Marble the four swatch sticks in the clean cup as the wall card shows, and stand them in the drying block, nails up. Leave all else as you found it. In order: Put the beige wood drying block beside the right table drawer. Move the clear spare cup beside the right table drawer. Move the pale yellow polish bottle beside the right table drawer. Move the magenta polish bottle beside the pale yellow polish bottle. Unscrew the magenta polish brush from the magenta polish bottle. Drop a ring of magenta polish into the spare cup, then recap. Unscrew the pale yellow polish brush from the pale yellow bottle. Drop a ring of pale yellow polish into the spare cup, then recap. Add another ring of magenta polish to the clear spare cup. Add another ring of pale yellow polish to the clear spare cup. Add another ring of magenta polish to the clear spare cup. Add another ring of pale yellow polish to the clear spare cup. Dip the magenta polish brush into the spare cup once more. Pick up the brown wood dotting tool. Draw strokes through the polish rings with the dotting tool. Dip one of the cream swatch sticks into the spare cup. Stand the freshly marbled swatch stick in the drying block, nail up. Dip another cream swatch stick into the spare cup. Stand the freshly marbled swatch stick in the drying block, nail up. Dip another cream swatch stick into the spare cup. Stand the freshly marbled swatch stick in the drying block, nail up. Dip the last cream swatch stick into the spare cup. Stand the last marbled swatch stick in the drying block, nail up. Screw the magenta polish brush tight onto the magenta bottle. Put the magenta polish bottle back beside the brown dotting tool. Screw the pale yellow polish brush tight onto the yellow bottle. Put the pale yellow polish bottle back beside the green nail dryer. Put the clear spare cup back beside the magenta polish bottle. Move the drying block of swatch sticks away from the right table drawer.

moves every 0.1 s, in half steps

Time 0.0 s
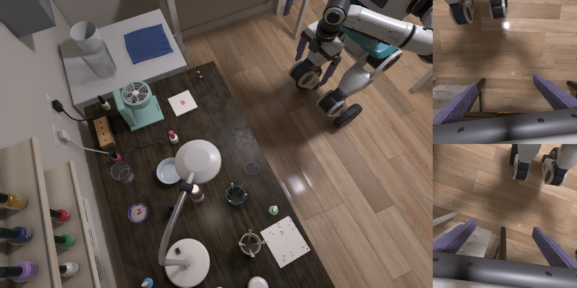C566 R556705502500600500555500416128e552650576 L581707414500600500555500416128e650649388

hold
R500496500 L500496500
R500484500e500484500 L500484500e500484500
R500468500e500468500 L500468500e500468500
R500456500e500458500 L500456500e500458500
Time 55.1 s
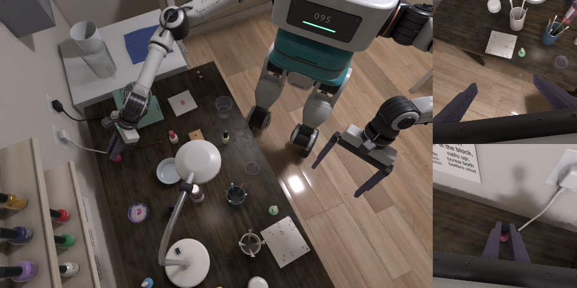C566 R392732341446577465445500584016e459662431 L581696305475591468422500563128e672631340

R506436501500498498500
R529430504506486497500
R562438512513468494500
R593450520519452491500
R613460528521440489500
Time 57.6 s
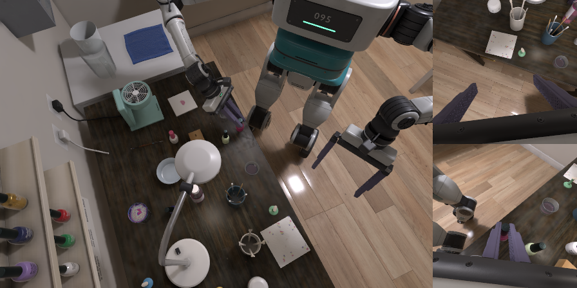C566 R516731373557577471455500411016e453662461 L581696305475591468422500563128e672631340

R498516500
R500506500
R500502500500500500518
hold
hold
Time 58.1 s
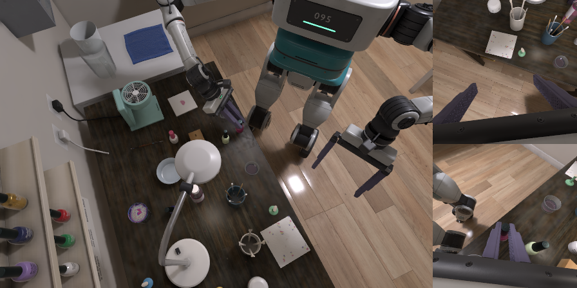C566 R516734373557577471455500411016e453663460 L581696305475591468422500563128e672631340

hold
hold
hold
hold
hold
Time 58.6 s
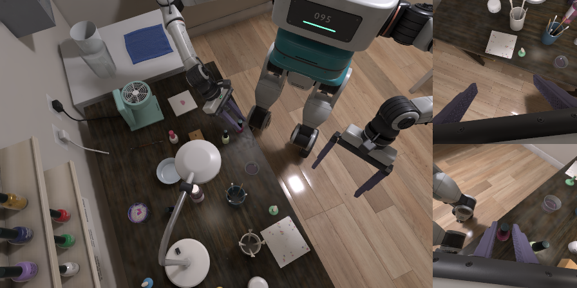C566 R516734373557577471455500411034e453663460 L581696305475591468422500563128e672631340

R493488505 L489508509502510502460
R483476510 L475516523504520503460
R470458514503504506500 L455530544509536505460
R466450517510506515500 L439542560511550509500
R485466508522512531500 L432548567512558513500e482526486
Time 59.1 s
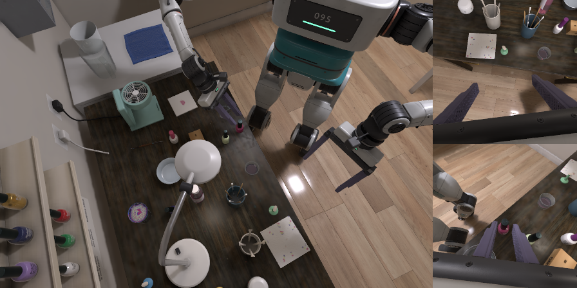C566 R511726375553580472453500412034e453658465 L572702314465592482441493580111e670635338

R508490497534520546500 L430548570510560515460e472528484
R517500490537524554500 L425550574510564517465e465538480
R517500488535524554500 L418554583511568523500e457552479
R513498490530520545500 L415556588508570529500e453562482
R509498495520514532500 L415556588507570535500
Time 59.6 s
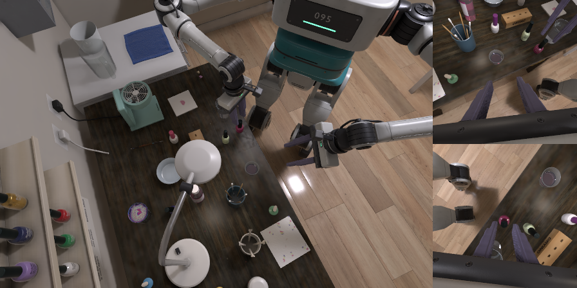C566 R514724374512599492437501422034e458652432 L553715333450585514493480598054e659646333

R506498499512508519500 L413556590505568542500
L413556590504564546500
L418552585502560548500
L426548580500554548500
L436542569499544540500
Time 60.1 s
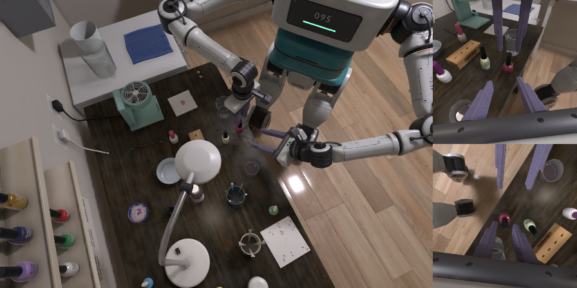C566 R514724373500600500433500425034e461651425 L529731359440559554561490579054e642675334

L449536555500530528500
L463526541500518518500
L477518527
L488512514
hold
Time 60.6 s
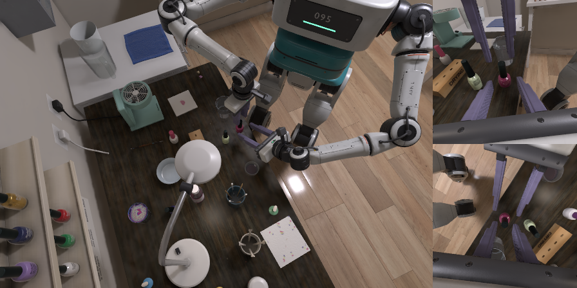C566 R515724373500600500433500425034e461651426 L519738369441550564573500568054e631685339

hold
L500500498
hold
R500508500 L495504505
R500520500e502504498 L487512512
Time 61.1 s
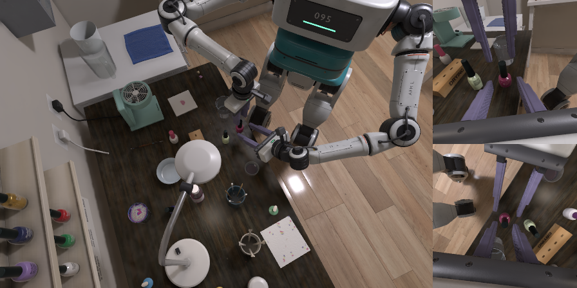C566 R515724373500600500433500425034e461651426 L519738369441550563573500568054e630685340

R500530500e502506498 L481520523
R500538500 L474524530
R500538500 L473522528
R500528498 L479516521
R500516500 L490510513
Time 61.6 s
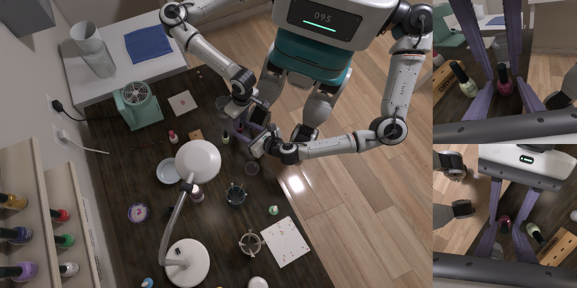C566 R514733373500600500433500425034e461654425 L513743375441550563573500568054e624689343

L497506504
hold
R500500500
R500500500500500500477 L500498500500500500471
hold
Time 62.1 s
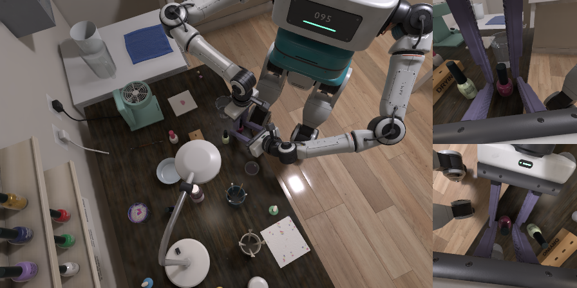C566 R515734374500600500433500425034e461655425 L512744376441550563573500568054e624689343

hold
hold
hold
hold
R500500500500494500500
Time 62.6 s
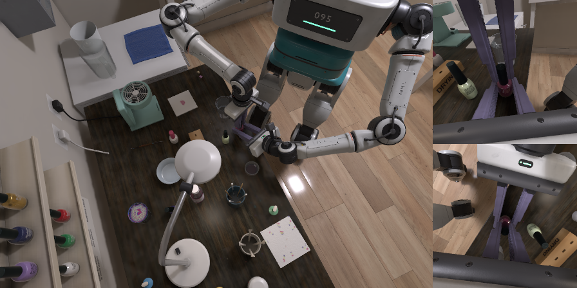C566 R515734374500600500433500425016e461655425 L512744376441550563573500568031e624689343

R500500500500456500500
R502500500500414500493 L500500502500500500490
R502500500500394500500
R502500500500392500504
R500500500500392500500
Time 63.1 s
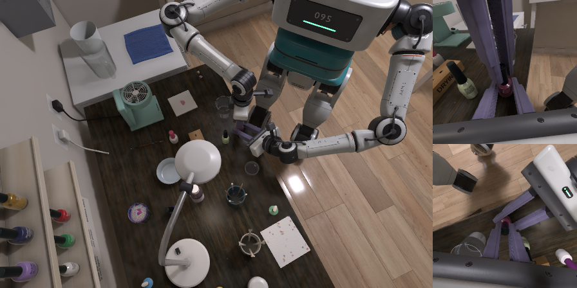C566 R515734373500600500499500400016e461654425 L512744376440550563573500569031e624689343

R500500500500392500500e500486498
R500500500500392500500
R500500500500394500500
R500500500500394500500
R500500500500392500500
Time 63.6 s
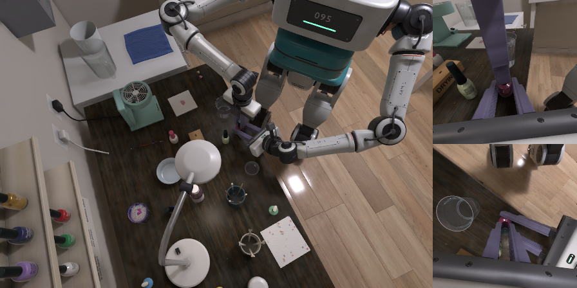C566 R515734373500600500584500446016e461651424 L512744376441550563573500569031e624689343

R500500500500392500500
R500500500500394500500
R500500500500394500500e501486496 L500500498
R500500500500400500511 Le498496496
R500500500500436500500
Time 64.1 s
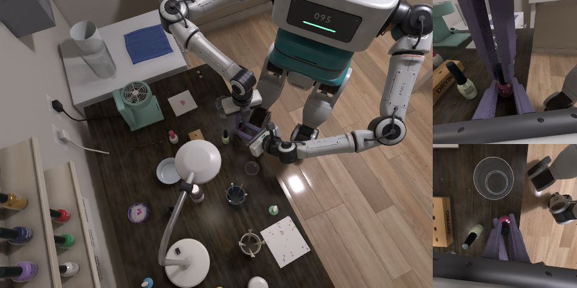C566 R515734373500600500592500540016e462649424 L512744376441550563573500569031e624689342

hold
hold
hold
hold
R500500500500508500500
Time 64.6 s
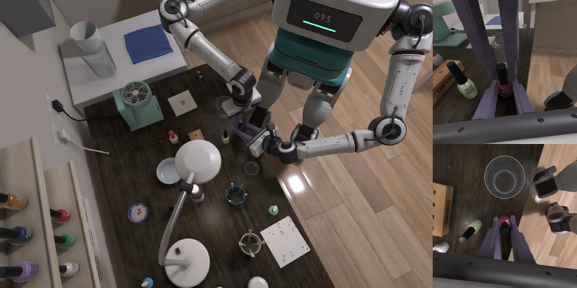C566 R515734374500600500587500549027e462648424 L512744376441550563573500569031e624688342

R500500500500544500500
R500500500500582500500
R500500500500602500500
R500500498500606500500
R500500498500606500500
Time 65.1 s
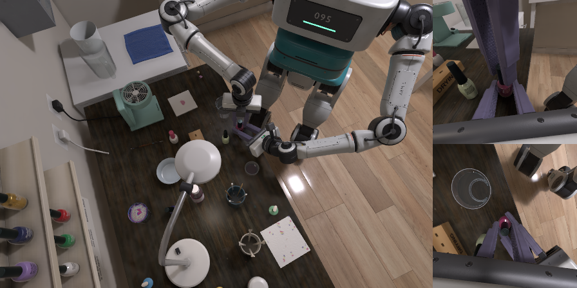C566 R515734373500600500598500479027e461650424 L512744376441550563573500569031e624688342

R500500500500606500500
R500500500500606500500
R500500500500606500500e500502500
R498500500500606500500
R500500500500606500500
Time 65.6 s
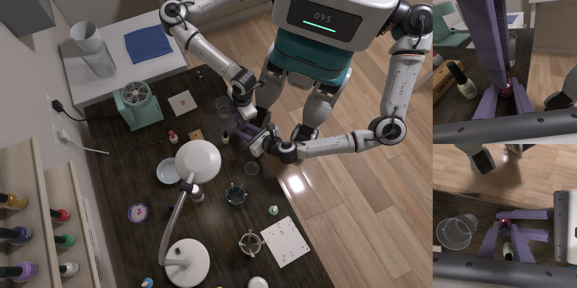C566 R515734373500600500545500411027e461652424 L512744376441550563573500569031e624688342

R500500500500606500500
R500500500500604500500
R500500500500604500500
R500500500500606500500e498500502
R500500500498606500500
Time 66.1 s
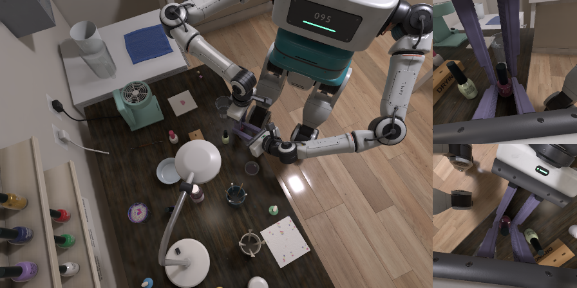C566 R515734373500600500450500413027e461654425 L512744376441550563573500569031e624688342

R500500500498606500500
R500500502500606498500
R500500500500606498500
R500500500500606500500
R500500500500606502500
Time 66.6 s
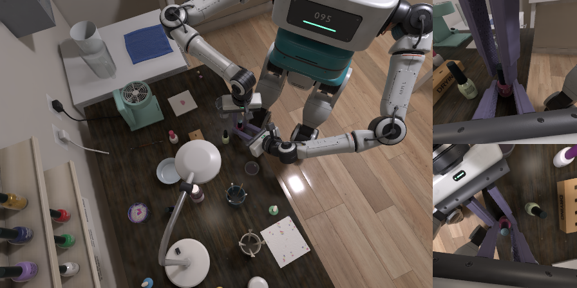C566 R515734374500600500400500504027e461657426 L512744376441550563573500569031e624688342

R500500500500606500500e502502498
R500500500500606500500
R500500500500604500500
R500500500500604500500
R500500500500606500500
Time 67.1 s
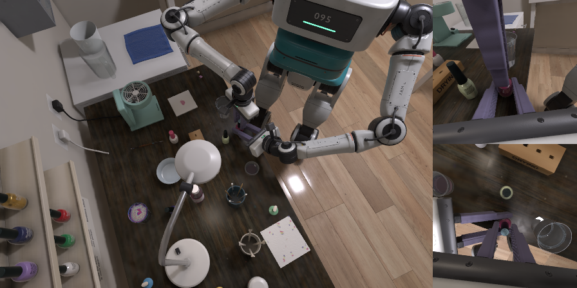C566 R515734374500600500440500580027e461659426 L512744376441550563573500569031e624688342

R500500500500606500500
R500500500500606500500
R500500500500598500500e500504502
R500500500500562500500
hold
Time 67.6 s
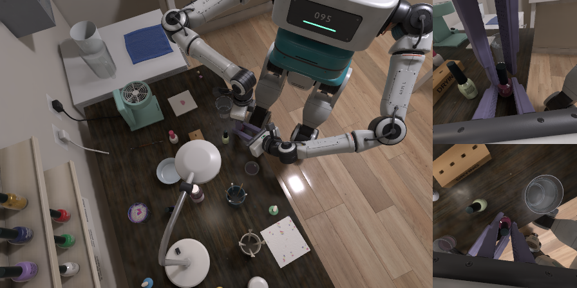C566 R515734373500600500532500595027e462661427 L512744376441550563573500569031e624688342

hold
R500500500500500500500
hold
hold
R500500500500500500484
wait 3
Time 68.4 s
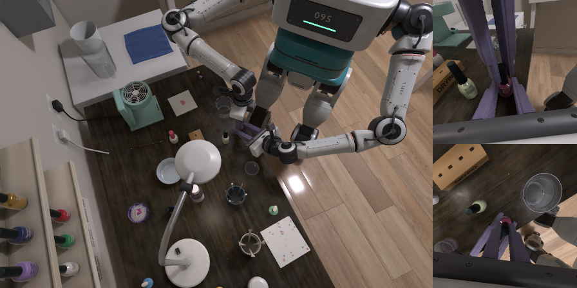C566 R515734373500600500533500594016e462661427 L512744376441550563573500569031e624688342

hold
hold
R500500500500476500493
R500500500500434500500
R500500500500404500504
R500500500500394500500
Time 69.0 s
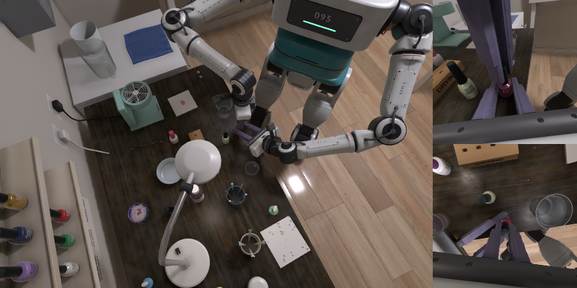C566 R515734373500600500482500598016e461660426 L512744376441550563573500569031e624688342

R500500500500394500500
R500500500500394500500e499486496
R500500500500394500500
R500500500500394500500
R500500500500394500500
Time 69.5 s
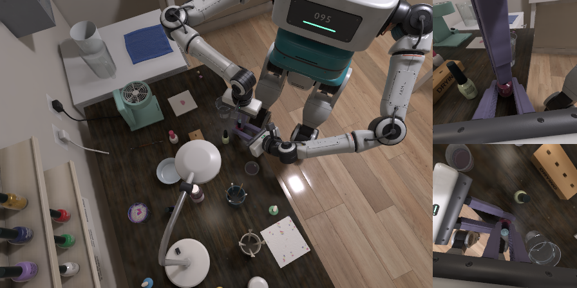C566 R515734373500600500412500547016e461658426 L512744376441550563573500569031e624688342

R500500500500394500500
R500500500500394500500e501488496
R500500500500394500500
R500500500500392502500
R500500502500392502500
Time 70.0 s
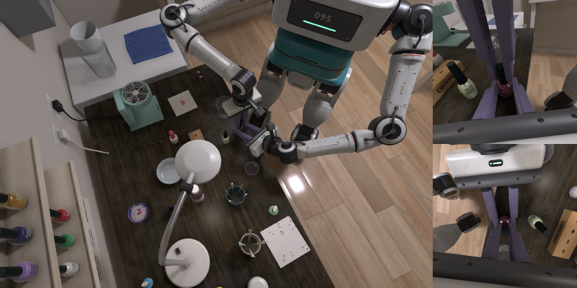C566 R515734373500600500418500443016e461655425 L512744376440550563573500569031e624688342

R498500500500394500500
R498500500500394500500e500486498
R498500500500394500500
R500500500500394500500
R500500500500394500500
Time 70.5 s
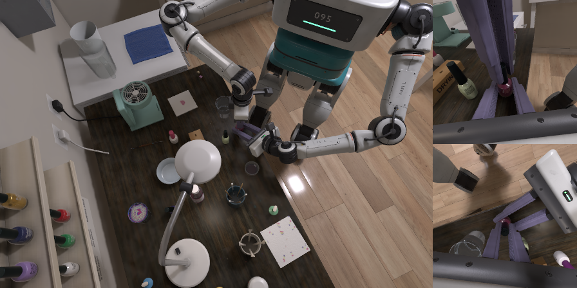C566 R515734373500600500503500400016e461653425 L512744376441550563573500569031e624688342

R500500500498394500500
R500500500498394500500
R500500500500394500500e501486496
R500500498500394500500
R500500498500394500500
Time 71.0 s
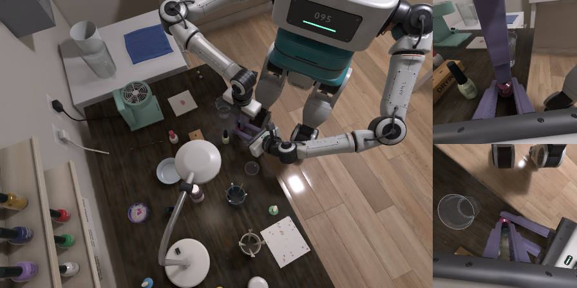C566 R515733374500600500586500448016e461650424 L512744376441550563573500569031e624688342

R500500500500394500500
R500500500498392500500
R500496500498416500500
R500490500500460500500
R500490500
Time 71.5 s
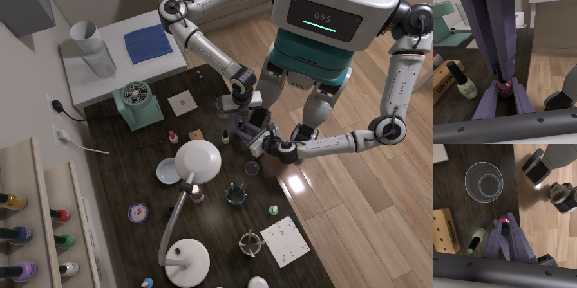C566 R515732374500600500599500513016e461649424 L512744376441550563573500569031e624688342

R500494500
hold
hold
hold
hold
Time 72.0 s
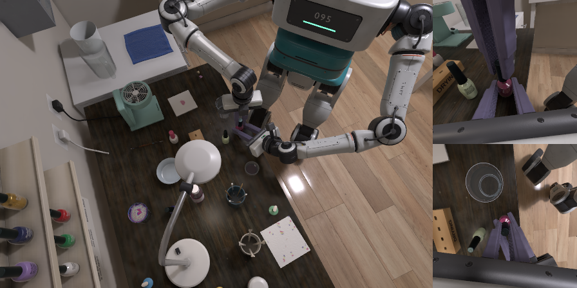C566 R515732374500600500599500513016e461649424 L512744376441550563573500569031e624688342

hold
hold
R500486500
R500470500
R496450502
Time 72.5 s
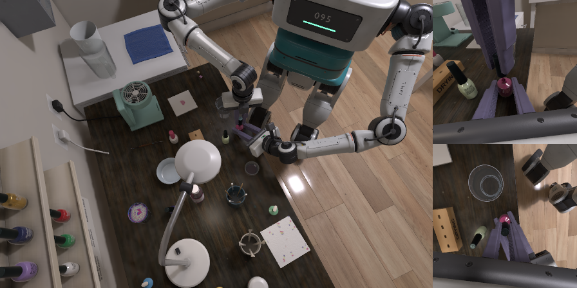C566 R515727374500600500599500513016e461648425 L512744376441550563573500569031e624688342

R491436511
R474434536e482460545
R455444558
R446452569
R448458569
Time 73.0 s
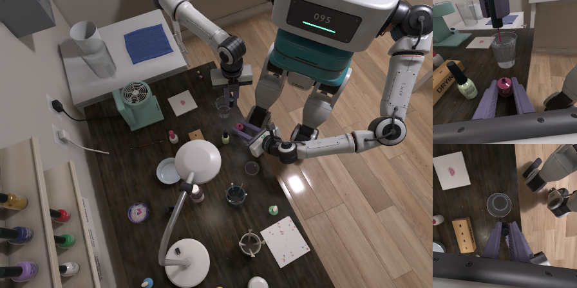C566 R506713384500600499599500513016e455640440 L512744376441550563573500569031e624689342

R459478556
R471498538
R484514520
R495520507
R500514500
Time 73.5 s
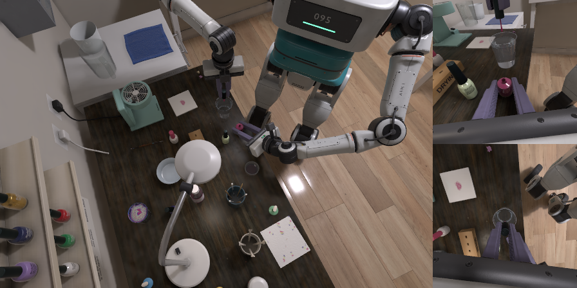C566 R499712393500600500599500513016e453641452 L512744376441550563573500569031e624689342

hold
hold
R500508500
R500518500
R500524500
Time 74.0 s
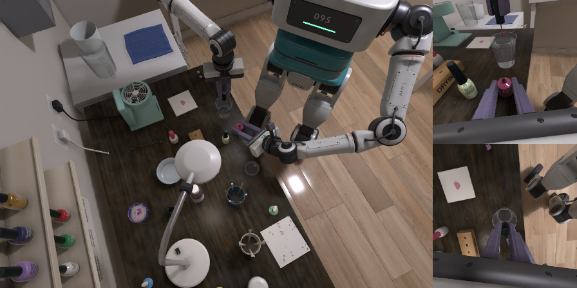C566 R499715393500600500599500513016e453642452 L512744376441550563573500569031e624689342

R500524498
R500520500
R500514500
R500508500
hold
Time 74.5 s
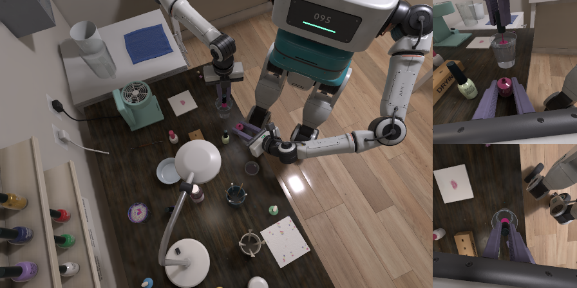C566 R500719393500600500599500513016e452644451 L512744376441550563573500569031e624689342

hold
hold
R500486500
R502470498
R509458489e502474488
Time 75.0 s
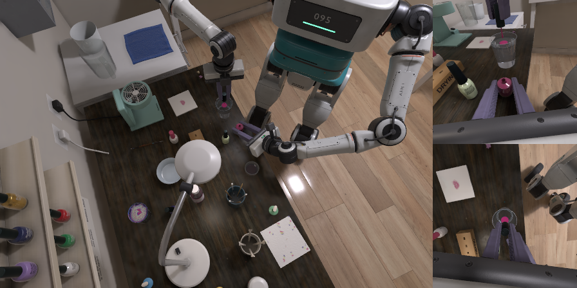C566 R500715393500600500599500513016e453643452 L512744376441550563573500569031e624689342

R517460476
R534490453
R550522435
R554536431
R549536439
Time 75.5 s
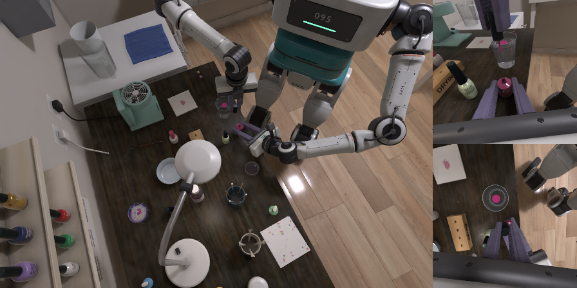C566 R509716380500600501599500513016e457641433 L512744376441550563573500569031e624688342

R535538457
R519538475
R507532489
R502524498
R500514500
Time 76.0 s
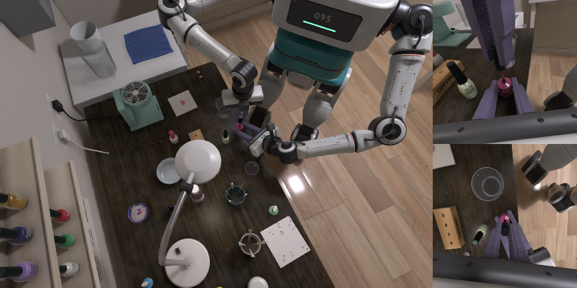C566 R515725374500600500599500513016e461645425 L512744376441550563573500569031e624688342

hold
R500500500
hold
R500500500
R500504500
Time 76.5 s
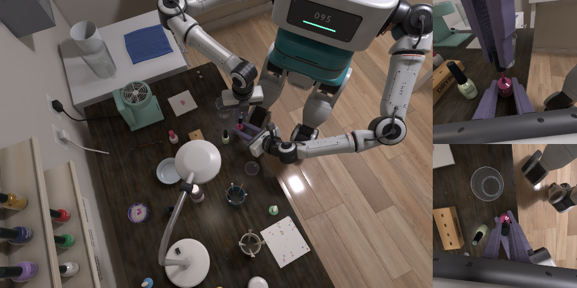C566 R515725373500600500599500513016e461646425 L512744376441550563573500569031e624688342

R500508500
R500512500
R500512500
hold
hold
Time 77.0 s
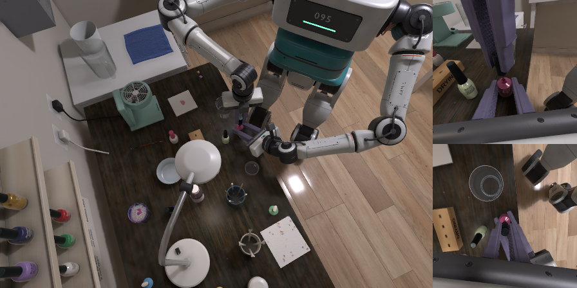C566 R515728373500600500599500513016e461647425 L512744376441550563573500569031e624688342

hold
R500512500
R500524500
R500528500
R500522500500500500518
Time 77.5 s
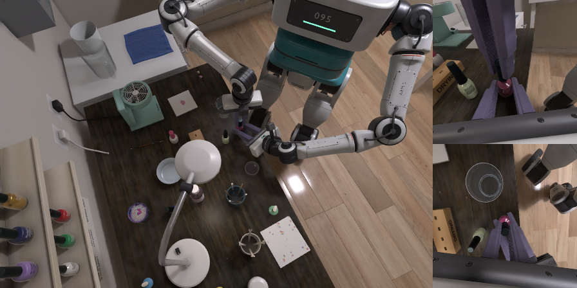C566 R515732374500600500599500513016e461649424 L512744376441550563573500569031e624688342

R500512500
hold
hold
hold
hold
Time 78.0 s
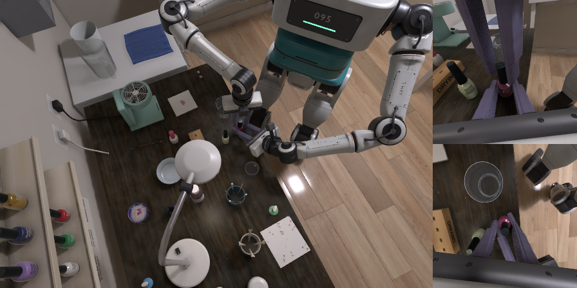C566 R515733374500600500599500513034e461650424 L512744376441550563573500569031e624688342

R500498500 L500500500500500500523
R500486500
R500468500e498476502 Le498500500
R500444498500502500500
R498432498500510500500
